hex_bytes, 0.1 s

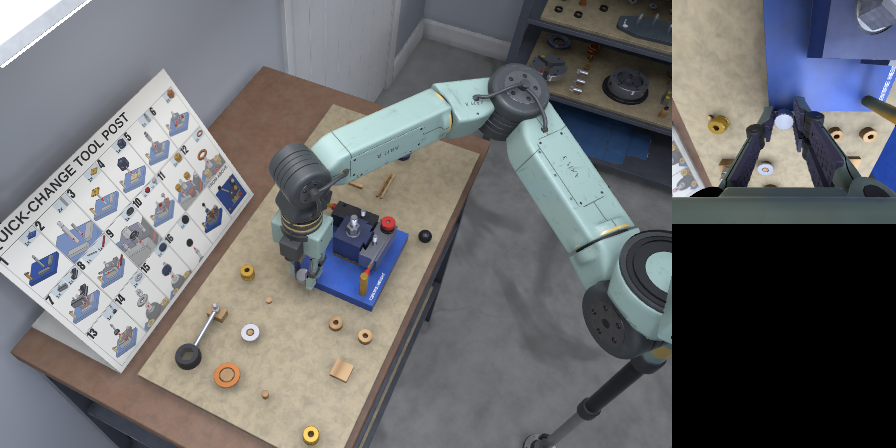R -44 851 529, -1 100 -1, 90 0 -44, 24. Base. Camera 906, 1 80 60, 100 -1 0

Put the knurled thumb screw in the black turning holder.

7FD7FE7EF800800800D6E800800800
